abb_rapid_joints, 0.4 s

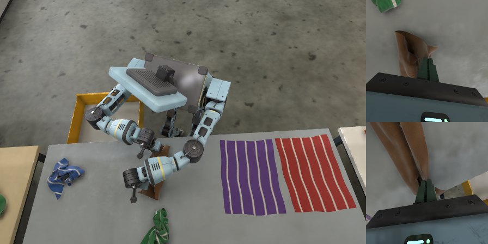R joints 129 17 -85 108 97 -95 88, 429 -17 883, 0 0 -100, 6 -100 0, 2. L joints 128 0 -85 50 90 -97 55, 631 7 880, 0 0 -100, 8 -100 -1, 2. Torso joints 297. Base. Camera 707 327 2000, -41 -20 -89, -34 94 -5
T_ROB_R: MoveAbsJ [128.7,17.3,-84.5,108.3,96.6,-95.2,87.7], vmax, fine, tool0;
T_ROB_R: g_MoveTo 2.3;
T_ROB_L: MoveAbsJ [127.8,-0.1,-85.0,50.1,89.6,-96.6,55.1], vmax, fine, tool0;
T_ROB_L: g_MoveTo 1.9;
Set_torso [296.8];
Set_base [0.0,0.0,0.0];

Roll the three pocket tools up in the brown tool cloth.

T_ROB_R: MoveAbsJ [130.9,16.9,-82.0,106.8,99.7,-97.6,87.3], vmax, fine, tool0;
T_ROB_R: g_MoveTo 4.1;
T_ROB_L: MoveAbsJ [130.1,-0.9,-83.4,48.2,90.1,-99.3,54.2], vmax, fine, tool0;
T_ROB_L: g_MoveTo 0.0;
